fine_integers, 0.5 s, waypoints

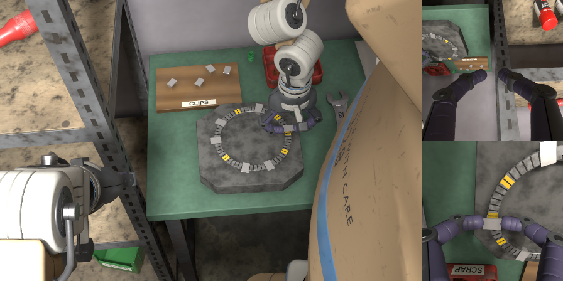R 169 -323 48, 0 0 -100, 96 28 0, 18, tips 0 -18 129, 0 16 130. L 420 -32 290, 15 -54 -83, 97 26 0, 14, tips 0 15 146, 0 -15 147. Base. Camera 168 264 896, 15 -53 -83, -98 -19 -6
16868,-32346,4816,18892,25064,17,1789,0,-1814,12945,0,1635,12988,42014,-3232,28952,15995,20869,-4864,1404,0,1546,14639,0,-1518,14672,0,0,0

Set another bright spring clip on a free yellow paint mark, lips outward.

16811,-32067,4358,18774,25886,-1199,290,0,-1483,12806,0,1055,12718,41991,-3239,28957,15988,20855,-4873,1417,0,1540,14638,0,-1542,14696,1,1,-1
